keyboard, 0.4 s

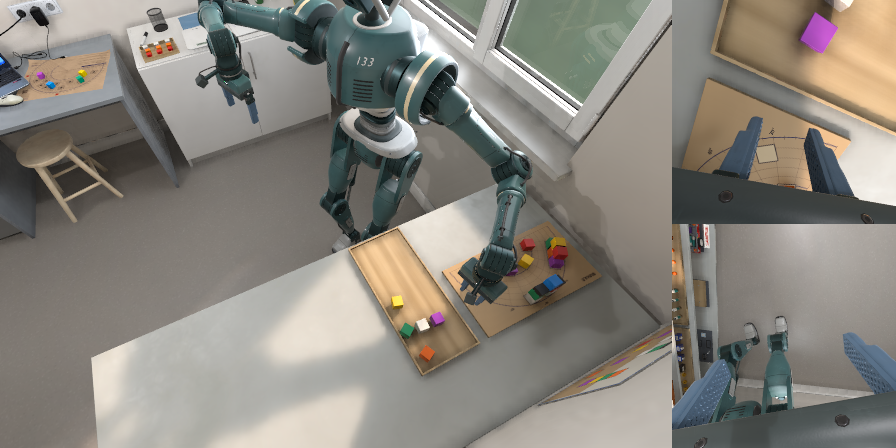R -307 695 880, 0 100 0, -72 0 70, 110. L 351 943 378, 1 100 0, -60 0 80, 42. Base. Camera 1050, -3 83 55, 100 3 0

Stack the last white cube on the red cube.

L> a80 f17 s38 e11
